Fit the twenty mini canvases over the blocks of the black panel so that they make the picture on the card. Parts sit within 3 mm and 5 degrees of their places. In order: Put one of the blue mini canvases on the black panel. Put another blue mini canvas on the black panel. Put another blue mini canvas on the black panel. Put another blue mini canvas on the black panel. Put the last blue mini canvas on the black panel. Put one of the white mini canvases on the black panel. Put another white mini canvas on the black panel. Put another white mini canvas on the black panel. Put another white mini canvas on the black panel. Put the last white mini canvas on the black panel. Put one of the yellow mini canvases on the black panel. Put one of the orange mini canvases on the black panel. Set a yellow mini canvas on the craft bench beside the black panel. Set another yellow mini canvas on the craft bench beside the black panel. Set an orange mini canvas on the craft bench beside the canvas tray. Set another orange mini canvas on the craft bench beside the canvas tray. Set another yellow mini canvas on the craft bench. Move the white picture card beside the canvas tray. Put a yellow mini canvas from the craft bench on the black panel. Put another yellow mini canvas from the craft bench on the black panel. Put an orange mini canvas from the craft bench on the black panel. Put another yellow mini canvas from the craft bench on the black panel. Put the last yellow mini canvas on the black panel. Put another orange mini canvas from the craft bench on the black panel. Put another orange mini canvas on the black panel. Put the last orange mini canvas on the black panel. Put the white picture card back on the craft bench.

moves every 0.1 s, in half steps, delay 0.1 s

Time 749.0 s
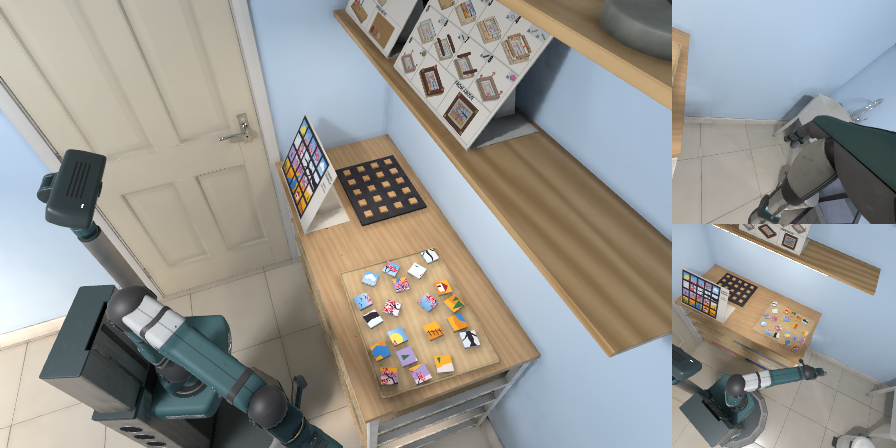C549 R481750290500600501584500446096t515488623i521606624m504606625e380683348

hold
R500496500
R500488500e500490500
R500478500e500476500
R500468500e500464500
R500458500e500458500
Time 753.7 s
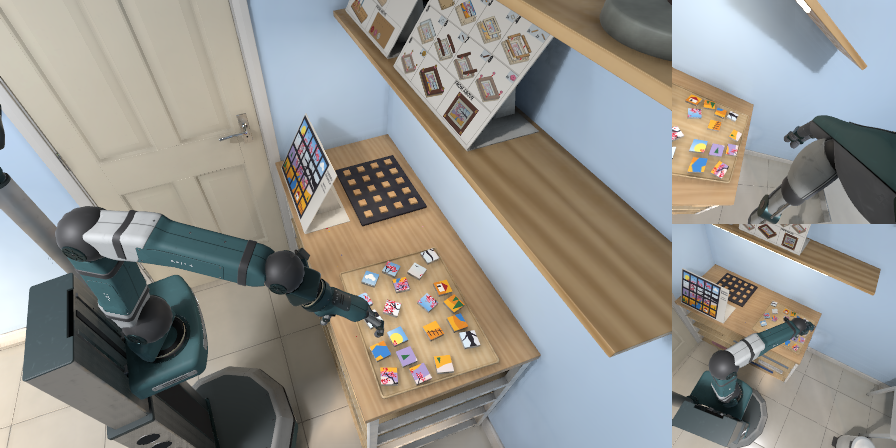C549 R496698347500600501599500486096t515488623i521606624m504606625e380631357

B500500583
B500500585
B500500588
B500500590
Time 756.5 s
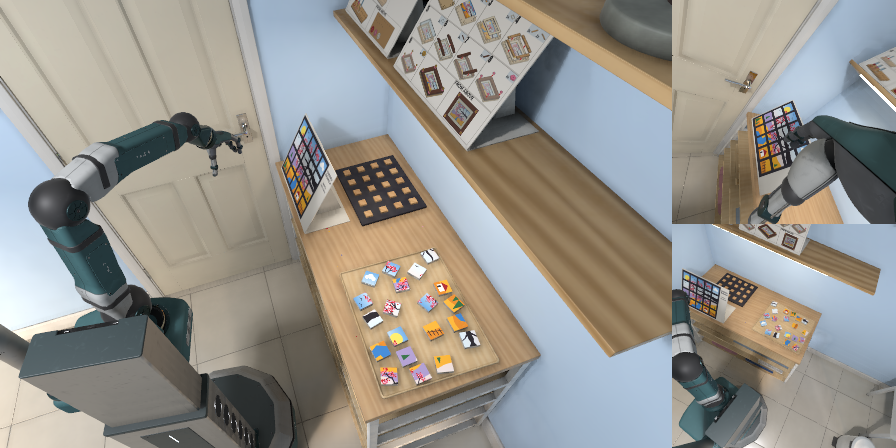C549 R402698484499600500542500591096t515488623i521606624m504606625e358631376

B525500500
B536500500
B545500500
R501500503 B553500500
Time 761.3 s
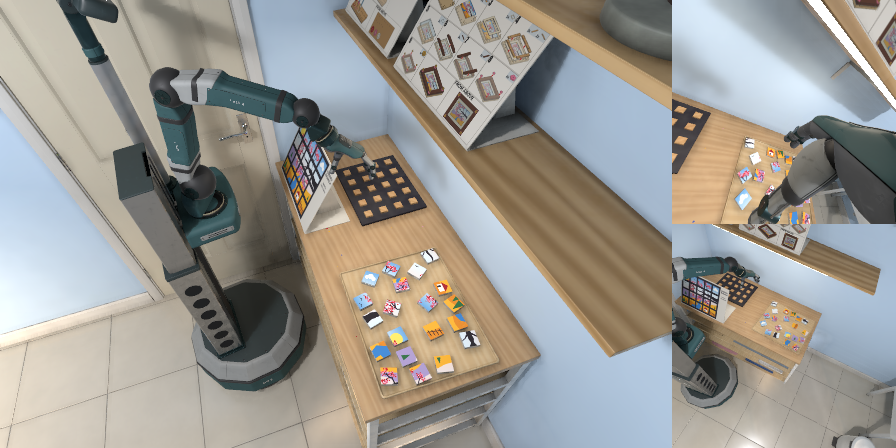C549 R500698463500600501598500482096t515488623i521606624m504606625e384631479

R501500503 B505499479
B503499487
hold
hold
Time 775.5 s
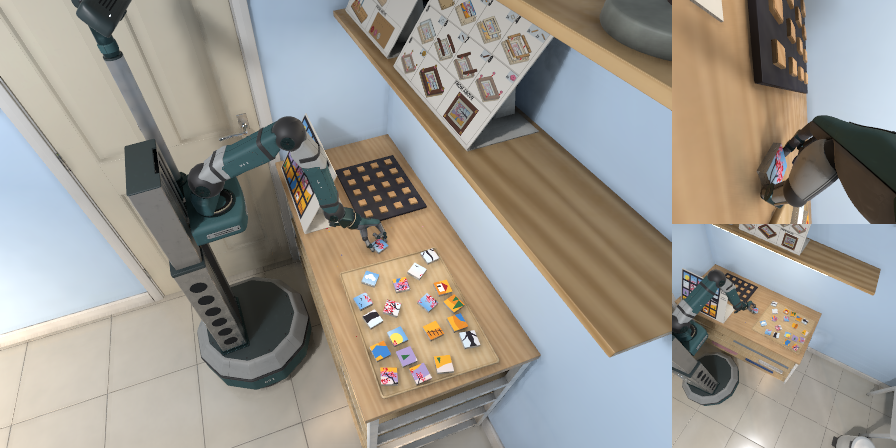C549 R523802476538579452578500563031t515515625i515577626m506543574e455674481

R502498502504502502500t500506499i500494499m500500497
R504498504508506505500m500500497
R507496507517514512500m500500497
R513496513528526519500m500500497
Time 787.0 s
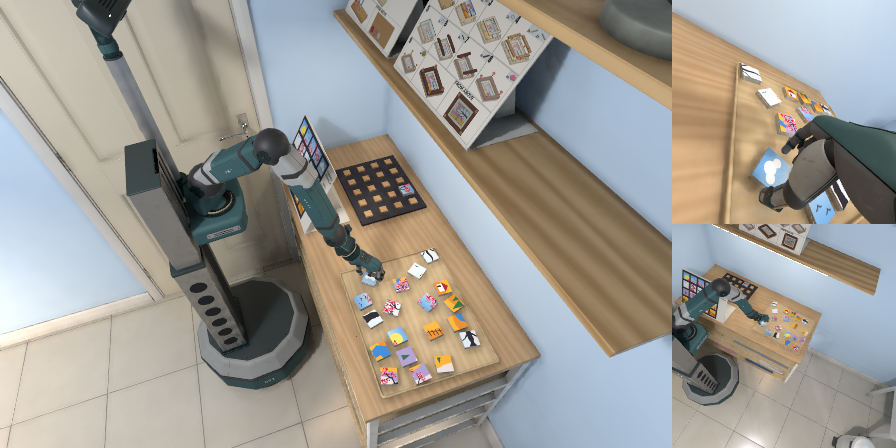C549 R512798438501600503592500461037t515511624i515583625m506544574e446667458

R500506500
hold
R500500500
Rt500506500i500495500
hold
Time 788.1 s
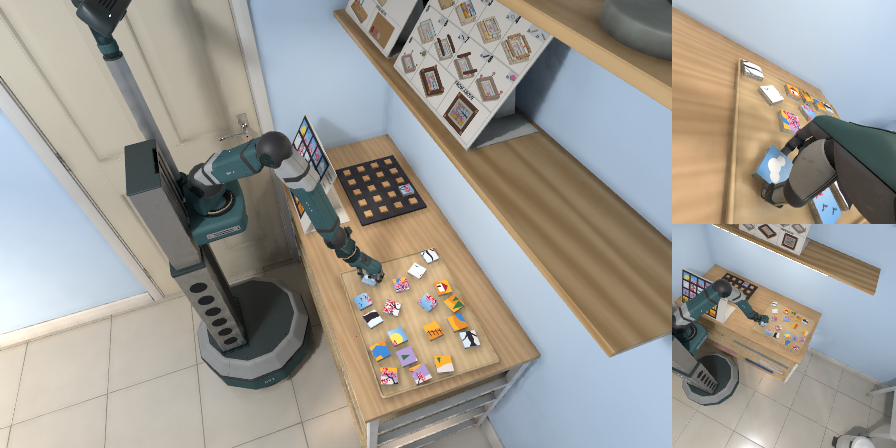C549 R512800438502600503592500461030t515515624i515577625m506544573e448669457

R498500498513520493500m500500497
R496500496524536486500i501495500m500500497
R494500495532550479500m500500497
R492502495535556471500
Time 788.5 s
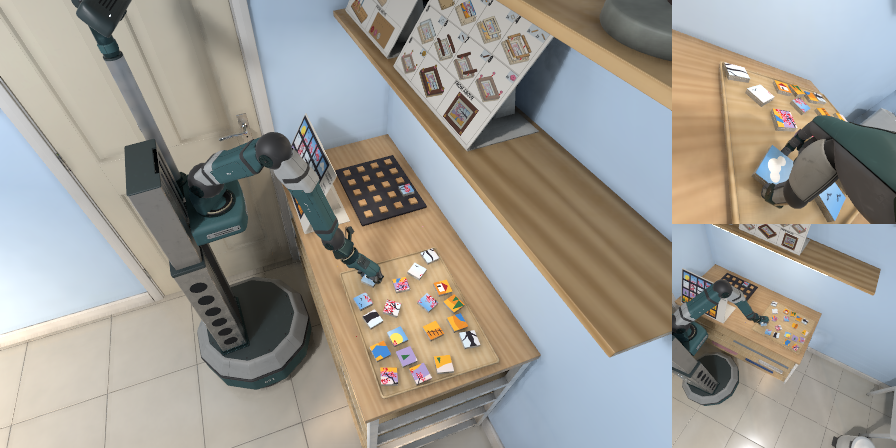C549 R512800438510598514583500444030t515516624i515577625m506544570e447669457

R490502495534554465500m500500497
R490504495532548463500
R490506497530544461500
R492508499526536458500
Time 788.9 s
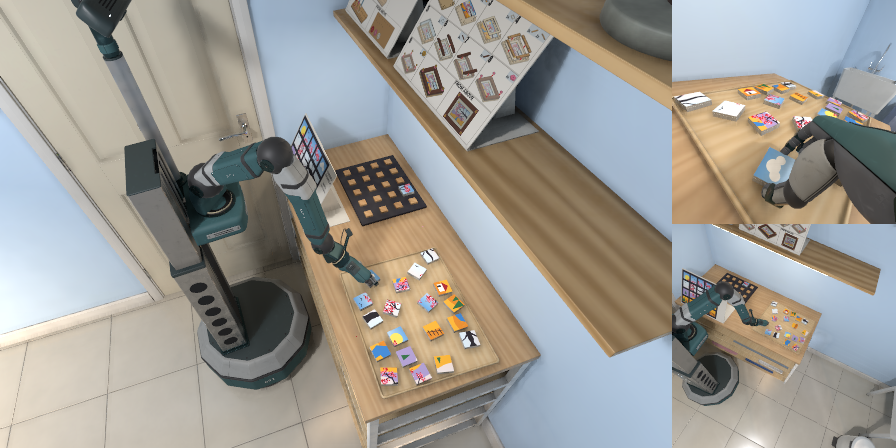C549 R512800437541587528557500418030t515516624i515577625m506544566e448671454

R492508501522530460500
R494506499516522465500
R496504500511514475500
R498502500505506486500
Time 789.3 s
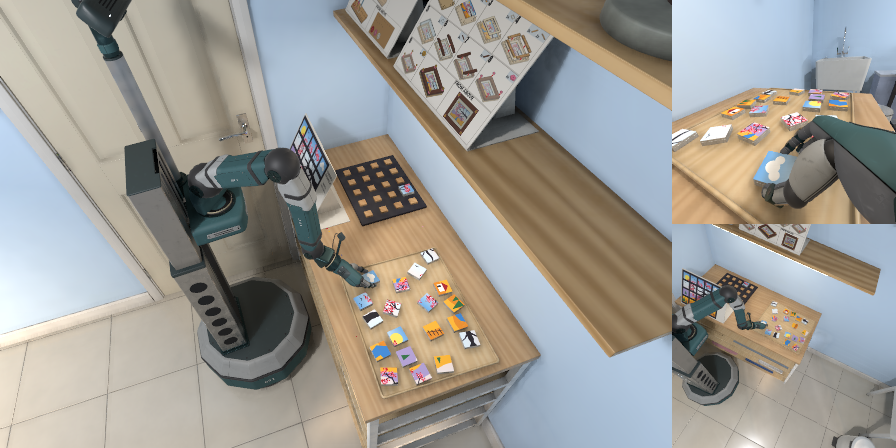C549 R511801437567569529540500408029t515516624i515577625m506544566e452679452

hold
R500500500500500498500
hold
hold
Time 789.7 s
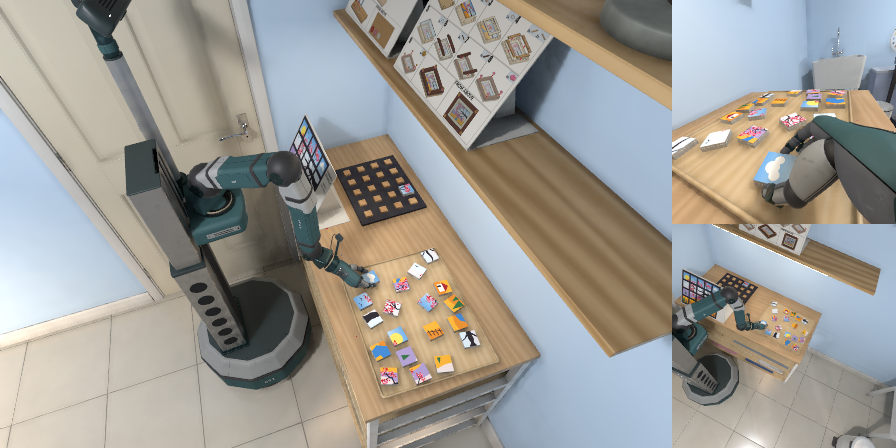C549 R511801437570566528538500407030t515516624i515577625m506544566e453681452

Rt501504500i500496500
Rt500501500i500499500
Rt500499500i500501500
Rt500497500i500503500
Rt500496500i500504500
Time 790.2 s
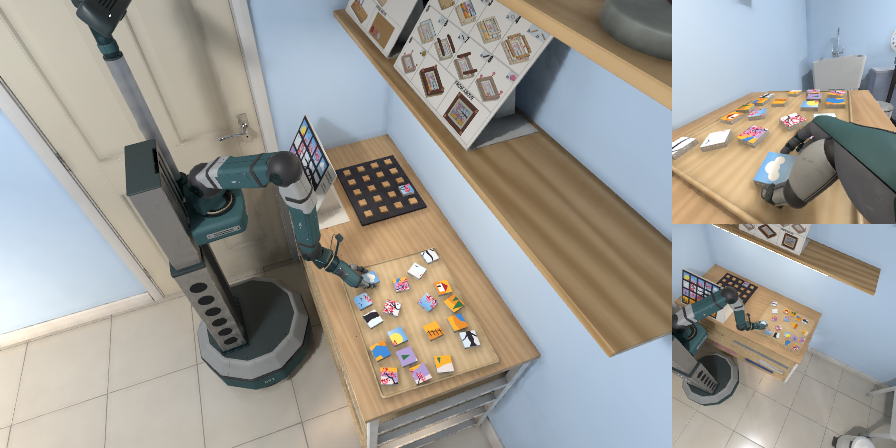C549 R511801437570566528538500407031t515515624i515578626m506544566e453681452

Rt500496500
Rt500498500i500503500m500500503
Rt500499500m500500505
Rm500500506
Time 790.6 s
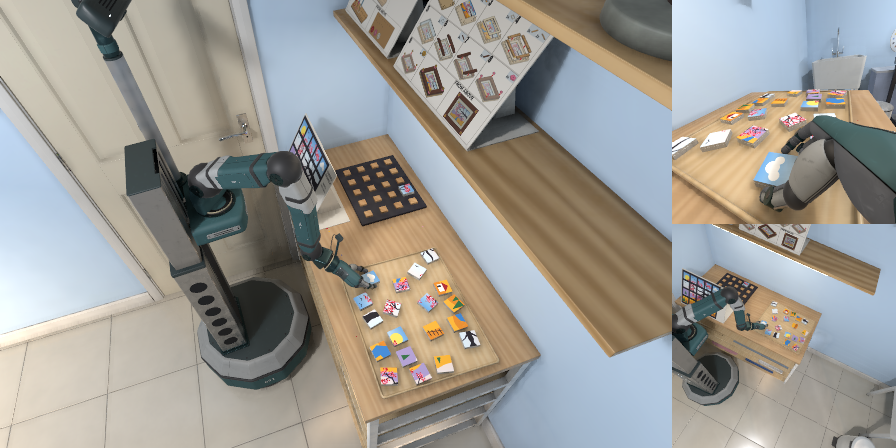C549 R511801437570566528538500407037t515511624i515582626m506544568e453681452

R500490500m500500505
R500478500
R500470500500498504500m500500502
R500470500497496510500
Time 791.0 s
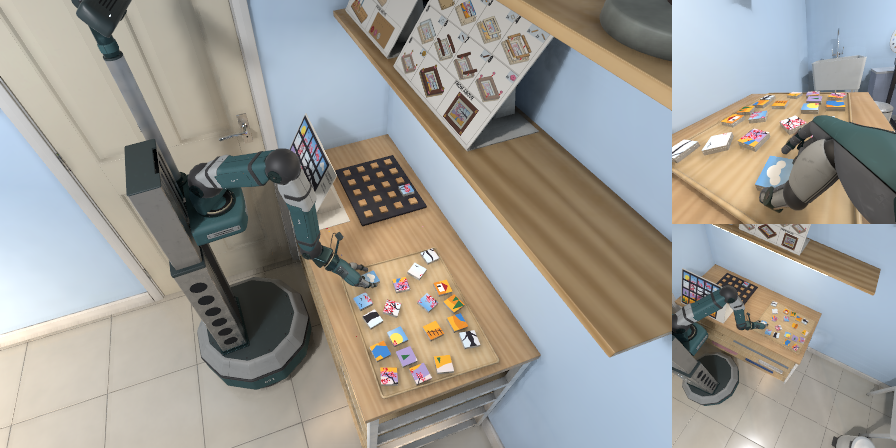C549 R511798437570566528538500407037t515511624i515583626m506544573e452679452

R504478500490488521500
R508488501482478534500
R510492501476468542500
R510492501471460545500
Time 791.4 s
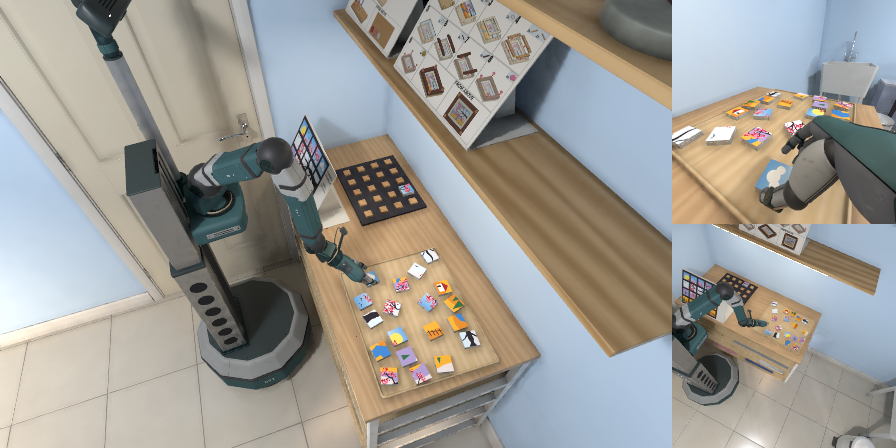C549 R512795437554579529548499412037t515511624i515583626m506544574e448671454

R510494503467452545500
R510496503464444543500
R510496505460436538500
R507496507457430532500
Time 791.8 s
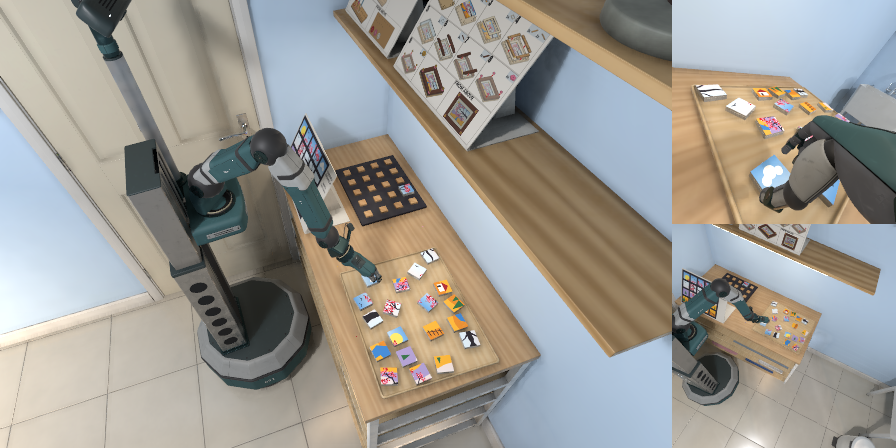C549 R512795437518597519576499435037t515511624i515583626m506544574e445665457

R505498509451426525500
R503500510448424519500
R501502510446426513500
R499502510445428506500
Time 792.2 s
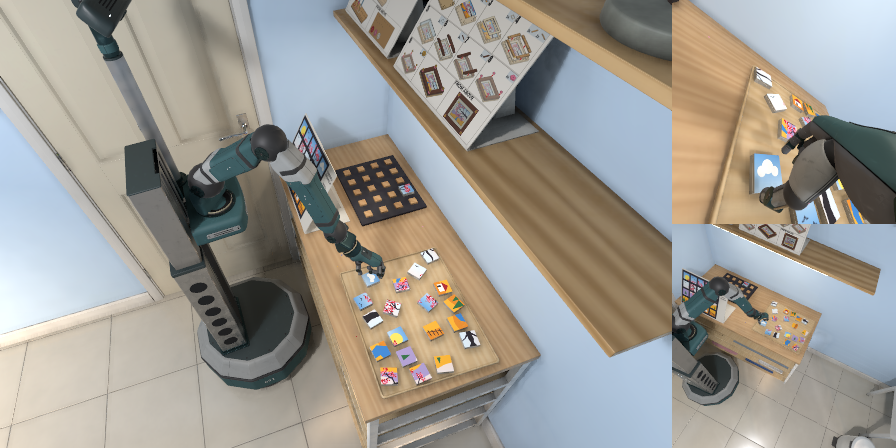C549 R513794438499599488598499482037t515511624i515583626m506544574e445664459

R497504512446434499500
R495504512446442493500
R493504507453454489500
R495504506461466488500
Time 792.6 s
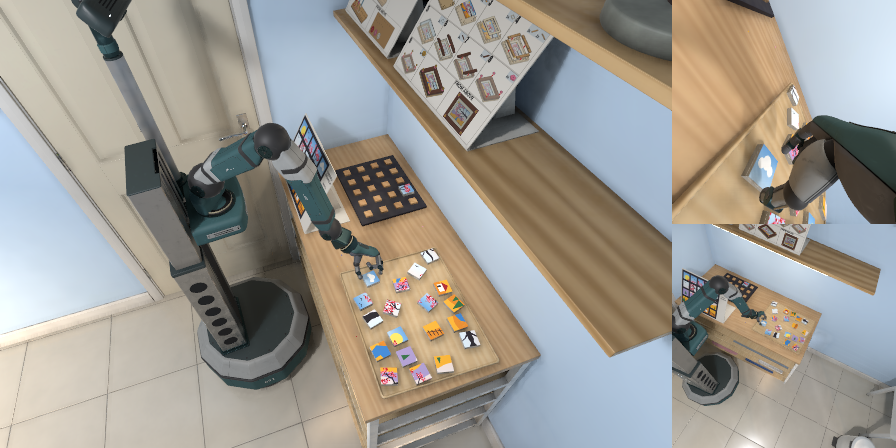C549 R512795438513587453596500527037t515511624i515583626m506544574e446665462

R498510504475480491500
R498516502488490497500
R498524500
R500530500
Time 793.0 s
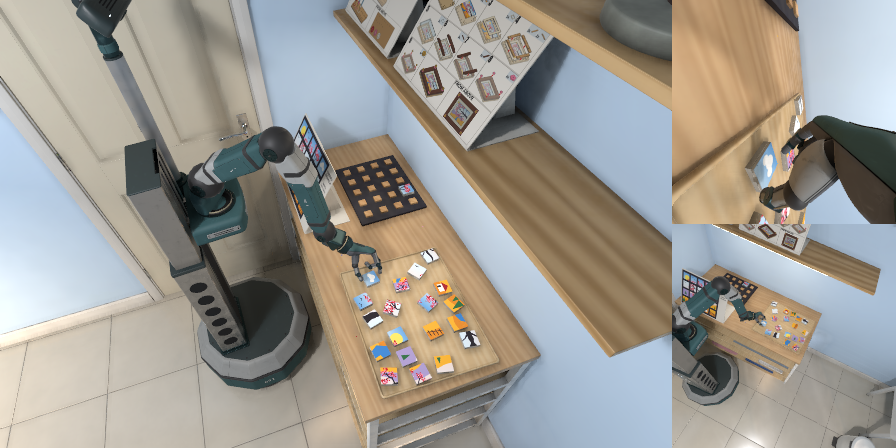C549 R512796439524578443592500539037t515511624i515583626m506544574e449668462

R500524500
R500512500
R500502500500500498500
hold
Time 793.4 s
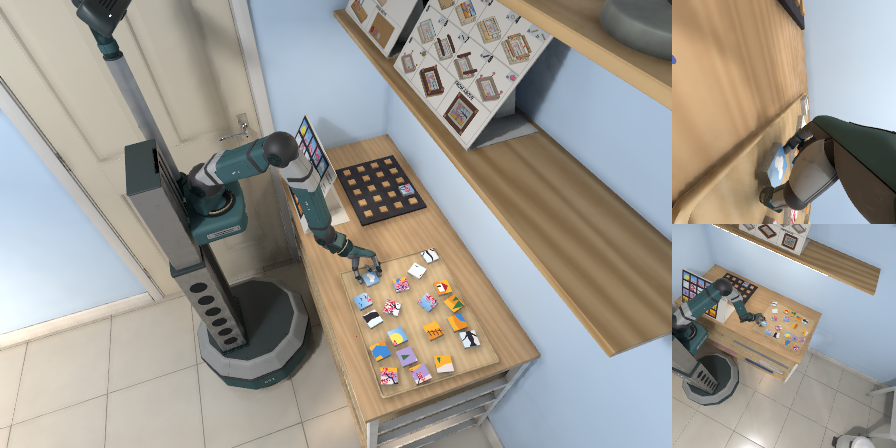C549 R512800439524578443592500539037t515511624i515583626m506544574e451672461

R500500500500500500500
hold
Rt500505501i500495500
hold
Rt500505500
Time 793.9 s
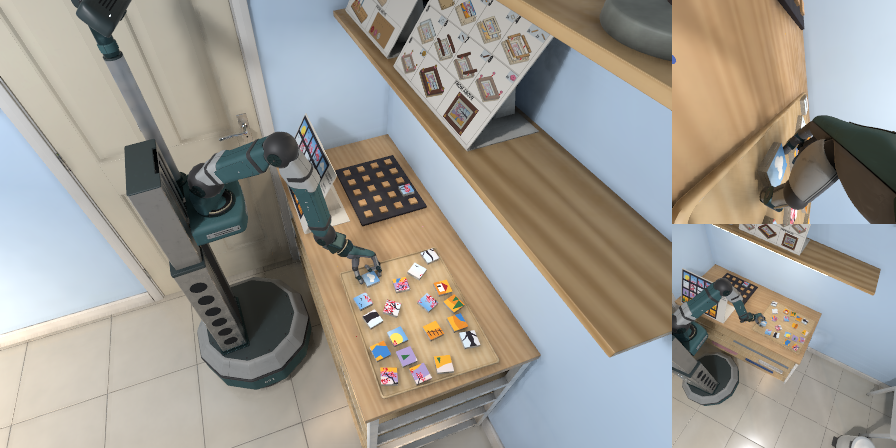C549 R512800439525578443592500539034t515513624i515581626m506544574e451672461

Rt500504500i500495500
Rt500500499i500499500
Rt500503499i500495499m500500499
Rt501504499i501495499m500500497
R500500500506504503500t501506499i501494499
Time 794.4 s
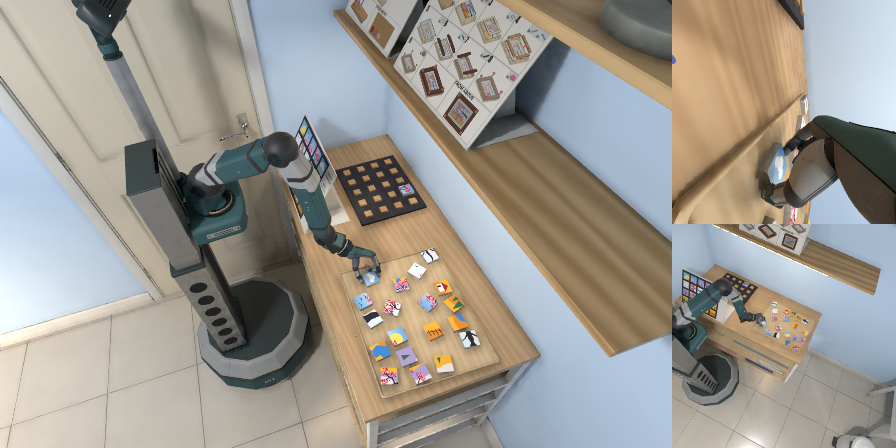C549 R512800439525578443592500539031t515515624i515578626m506544574e451672461

R502498500514510505500m500500497
R506496499525522509500t500506500i500495500m500500497
R508494499537532510500m500500497
R508494497545542511500m500500497
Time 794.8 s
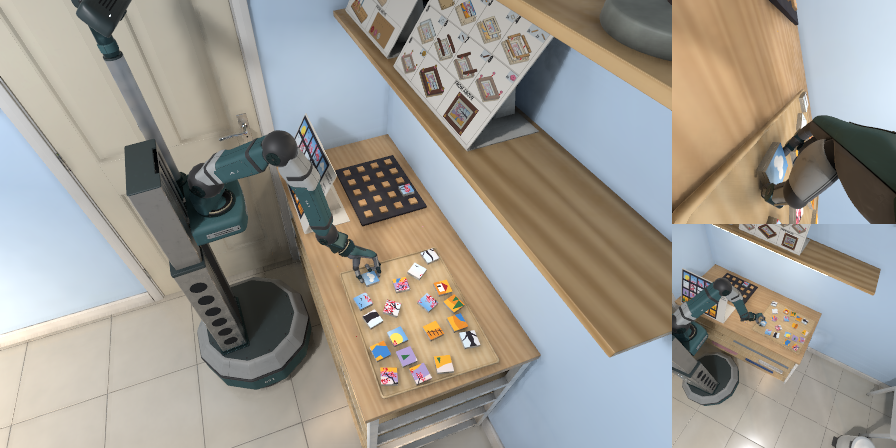C549 R512800439518584449595500532030t515516624i516577625m506544570e450671461

R506496497548550507500
R506496497548556503500
R504498496548560499500
R502500496547562493500
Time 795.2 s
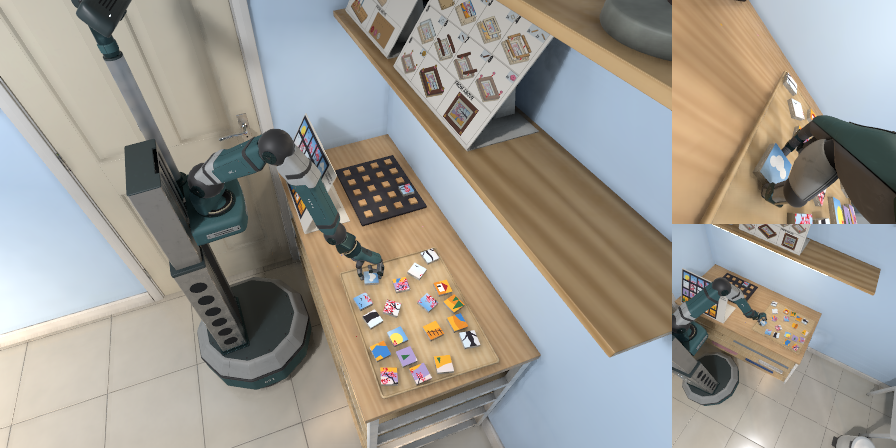C549 R513800439500597476600499499029t515516624i515577626m506544567e449669460

R500502496543560490500
R500500498531546489500
R500496498519530492500
R498480500509514495500
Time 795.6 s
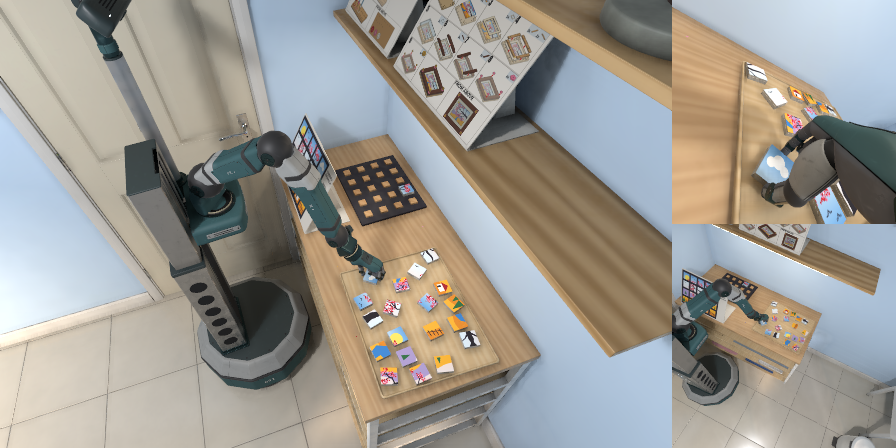C549 R514800440502600505591500459029t515516624i515577626m506544567e448669458

R500462500
R503450506
R510452517500496502500
R525470547498486502500
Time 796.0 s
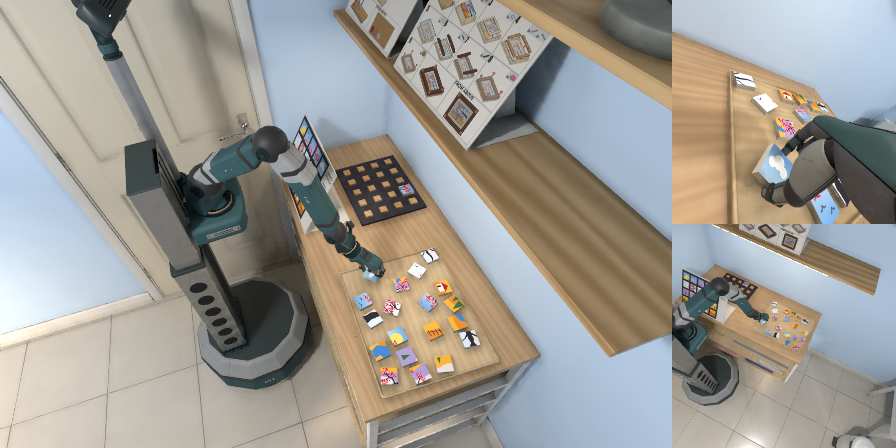C549 R514794440505599509589500454029t515516624i515577626m506544567e445664459

R542488577498478504500
R556498604496470504500
R564500619496466504500
R567500627496464504500
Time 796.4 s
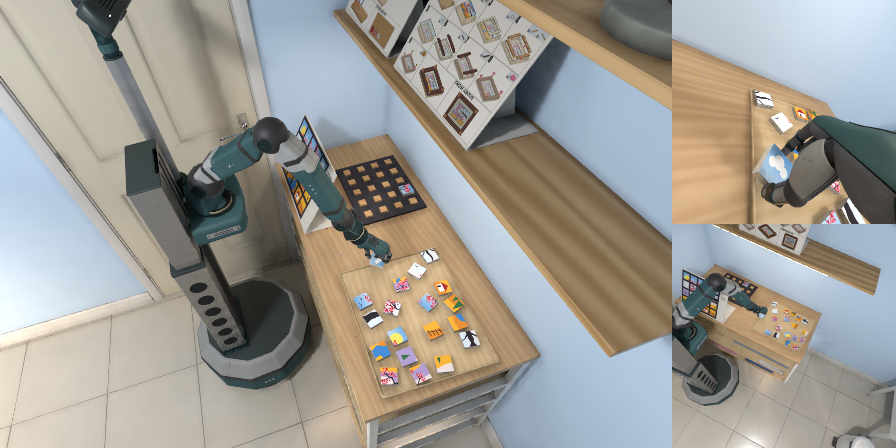C549 R521790454502600508594501467029t515516624i515577626m506544567e446663467

R569500632496466504500
R569500632496466502500
R567500631494466501500
R567500631494468501500
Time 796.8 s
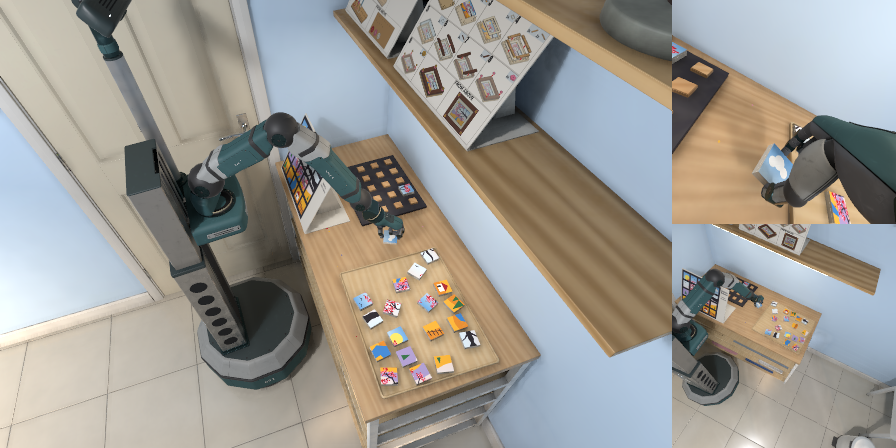C549 R535790479498600504600503490029t515516624i515577626m506544567e452668479

R567498631494470501500
R567500631494470499500
R567500629494472499500
R564506625494474499500
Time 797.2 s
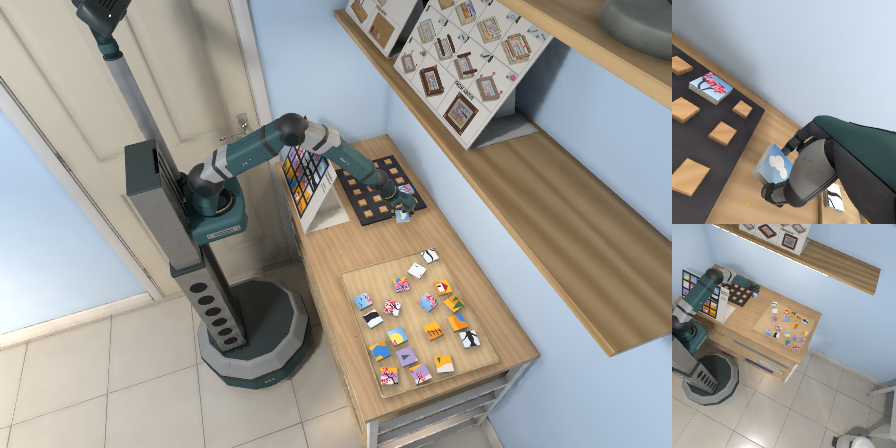C549 R549790505496600498599504513029t515516624i515577626m506544567e457678491

R559510615496476500500
R541518587496482498500
R527522555498490498500
R512518525500496498500
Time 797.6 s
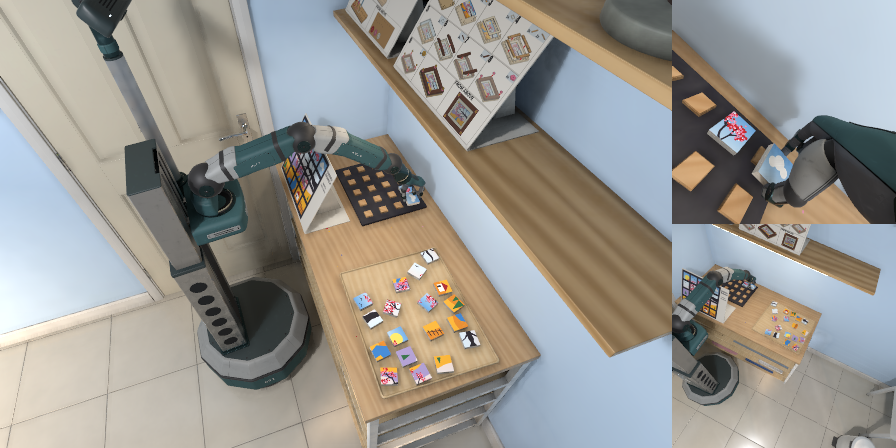C549 R560792527496600494595506529029t515516624i515577626m506544567e461694501

hold
R502502502
hold
hold
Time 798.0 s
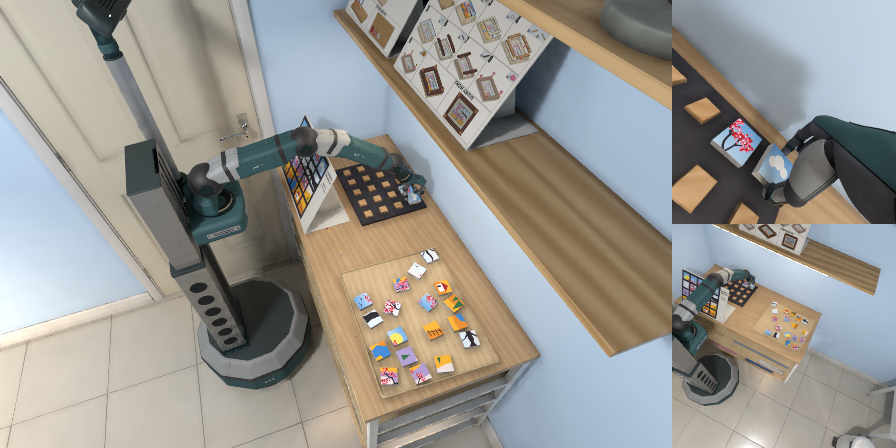C549 R562794530497600494595505531029t515516624i515577626m506544567e462698502

hold
R500502496
R503506494500502500500
R505510494
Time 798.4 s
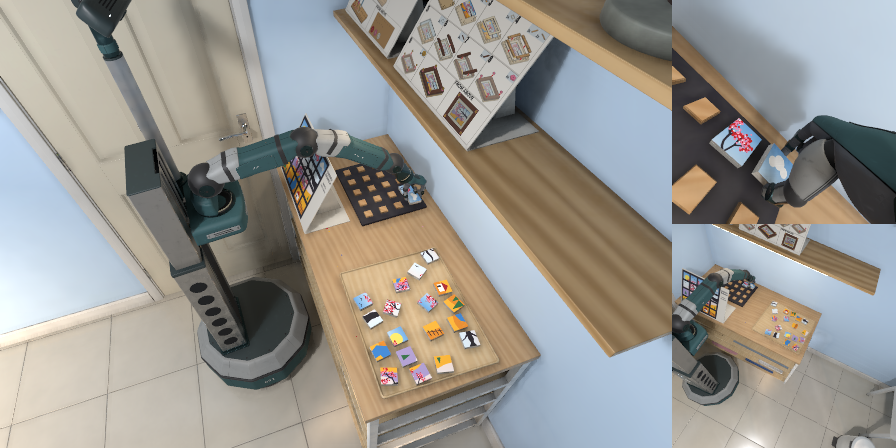C549 R562795530497600494595505531029t515516624i515577626m506544567e462698502

R502512498
R498510502500500498500
R494506501
R496504502502500496500
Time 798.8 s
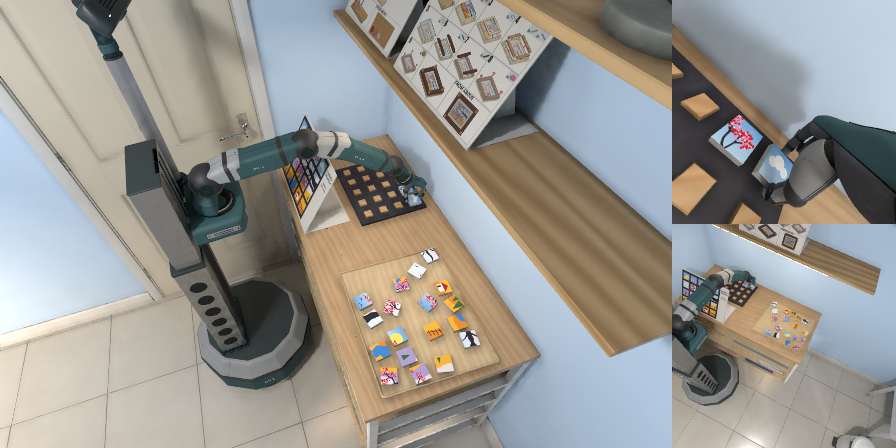C549 R562797530497600494595504530029t515516624i515577626m506544567e462700502

R498506502503500494500
R498506502503500494500
R498504500500500496500
R498502500500500498500
